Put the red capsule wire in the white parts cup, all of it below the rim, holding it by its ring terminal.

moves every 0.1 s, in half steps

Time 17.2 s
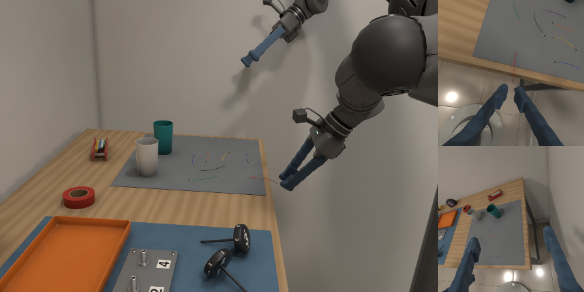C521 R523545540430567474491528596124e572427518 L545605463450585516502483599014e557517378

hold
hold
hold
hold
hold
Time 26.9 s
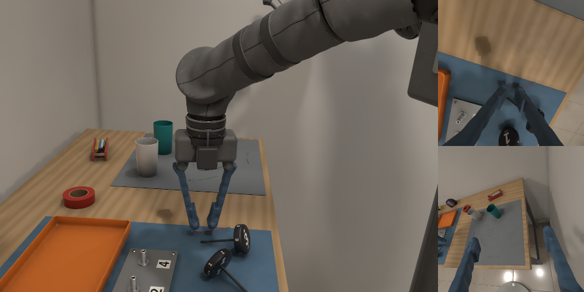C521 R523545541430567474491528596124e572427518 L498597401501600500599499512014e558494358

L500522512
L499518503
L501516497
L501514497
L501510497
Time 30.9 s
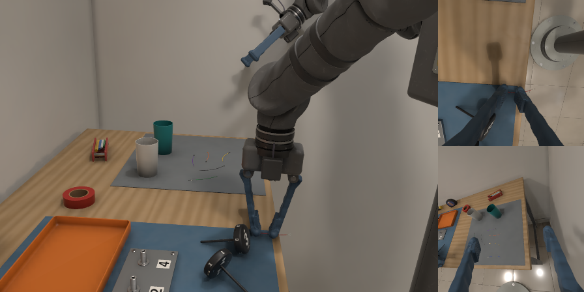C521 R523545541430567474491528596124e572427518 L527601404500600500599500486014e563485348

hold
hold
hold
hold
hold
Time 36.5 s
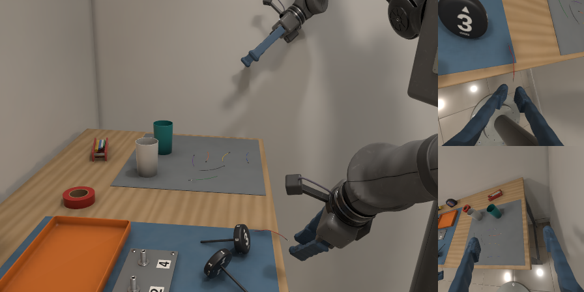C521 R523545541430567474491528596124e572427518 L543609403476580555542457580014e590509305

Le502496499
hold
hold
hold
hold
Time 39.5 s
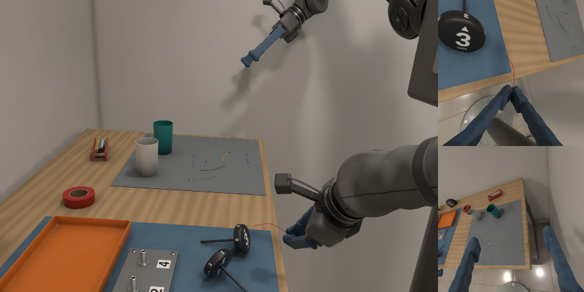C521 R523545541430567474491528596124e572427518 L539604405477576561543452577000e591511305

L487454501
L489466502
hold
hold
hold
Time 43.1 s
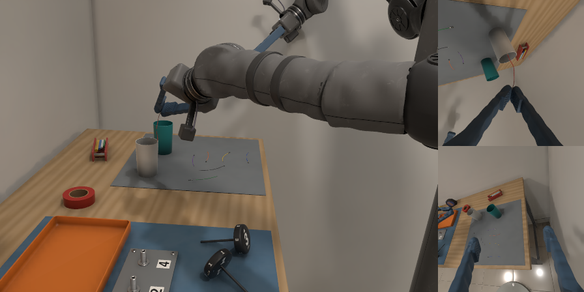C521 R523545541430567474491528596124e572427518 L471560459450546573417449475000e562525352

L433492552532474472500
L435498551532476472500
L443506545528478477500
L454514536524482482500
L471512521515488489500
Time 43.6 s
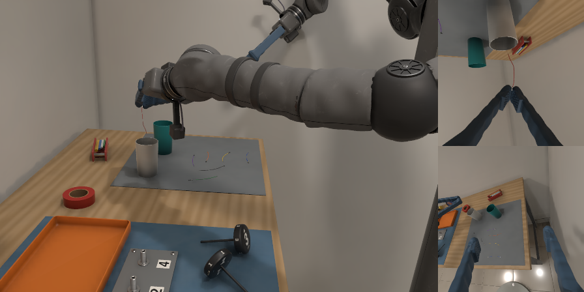C521 R523545541430567474491528596124e572427518 L458560469446540574416472454000e560530371

L485508511
hold
hold
hold
L502514496503500501500
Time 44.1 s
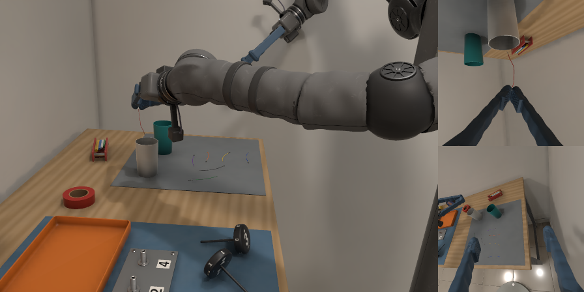C521 R523545541430567474491528596124e572427518 L457561470445539574416476451000e560531374

L506528494505500501500
L508544491506500503500
L512552489507500505500
L514558488507500505500
L513560486510500506500
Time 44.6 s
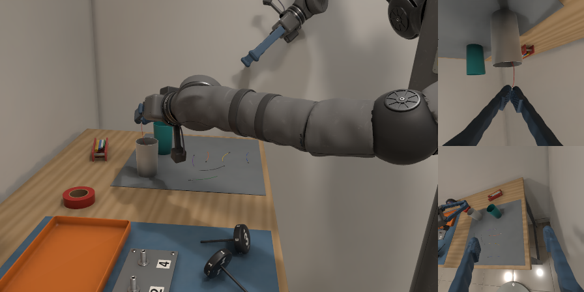C521 R523545541430567474491528596124e572427518 L459570469444534576417476450000e563539373

L511554487509500504500
L507546489507500505500
L506532494
L505524497
L503514498503498501500
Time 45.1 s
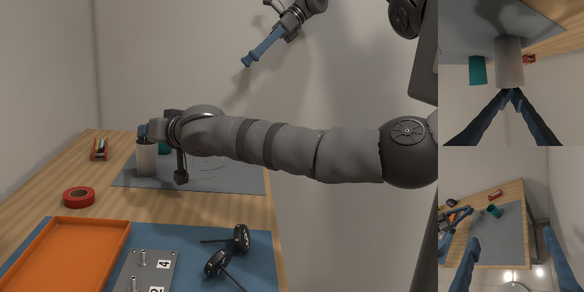C521 R523545541430567474491528596124e572427518 L460578467444530577417476449000e568548373

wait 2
L500500500500500500500
hold
L500500500
L500500500500500500510
L500500500500500500503
L500494500
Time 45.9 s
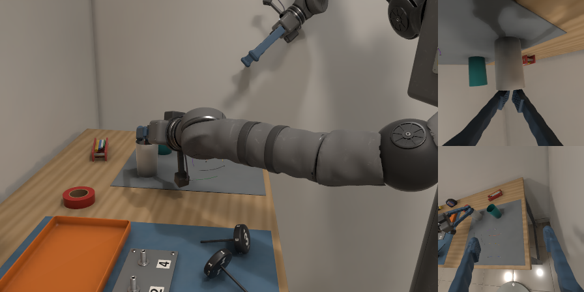C521 R523545541430567474491528596124e572427518 L460578467443529577418476448015e568549373

L500484500
L502466499497500495534
L505452493488500484500
L511446482483500475500
L519450468479498468500
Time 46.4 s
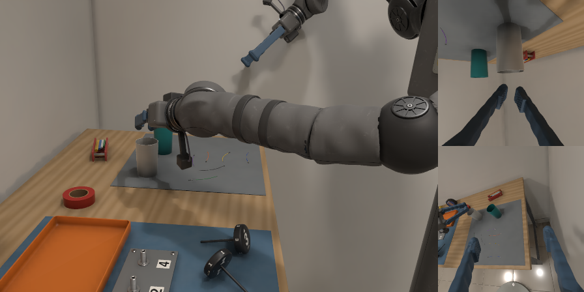C521 R523545541430567474491528596124e572427518 L461571465446538575416481449026e564540368

L525460456477498465500
L529468446477496465500
L533474442477498465500
L536478438477498465500
L533478442478498466500
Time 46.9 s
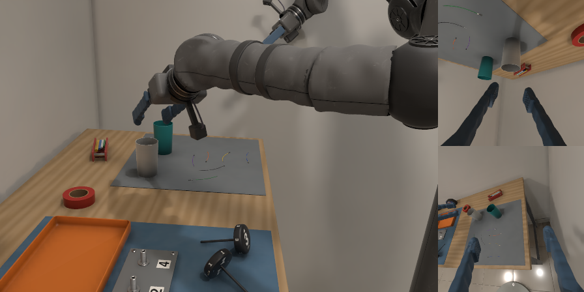C521 R523545541430567474491528596124e572427518 L467564454456561566414493449050e560521358

L530478453480498470500
L522482466485500478500
hold
hold
hold
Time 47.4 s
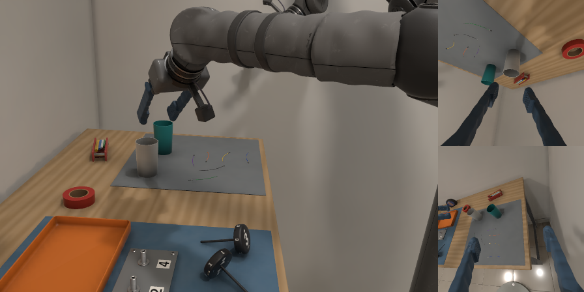C521 R523545541430567474491528596124e572427518 L471562449464570561414499449050e559512356

L500498500499500498500
hold
hold
hold
hold
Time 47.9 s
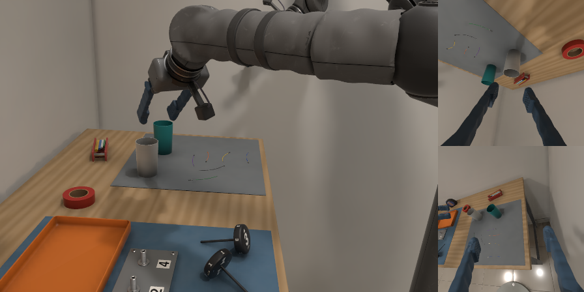C521 R523545541430567474491528596124e572427518 L471562449464571561414500449050e559512356

hold
hold
hold
hold
hold
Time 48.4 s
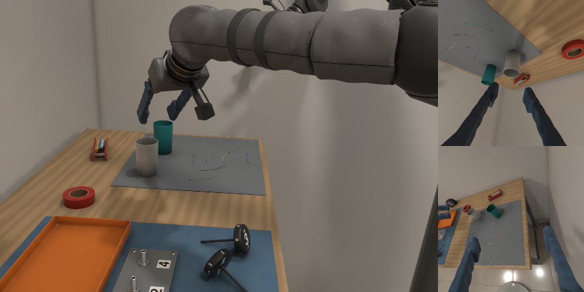C521 R523545541430567474491528596124e572427518 L471562449464571561414500449050e559512356

hold
hold
hold
hold
hold
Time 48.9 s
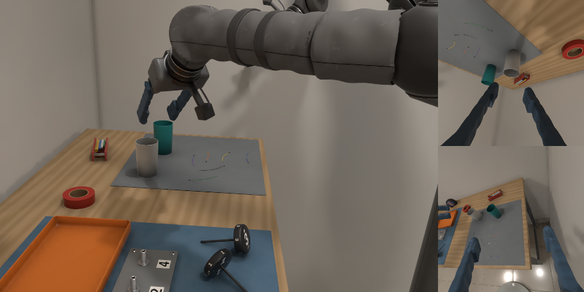C521 R523545541430567474491528596124e572427518 L471562449464571561414500449050e559512356

done
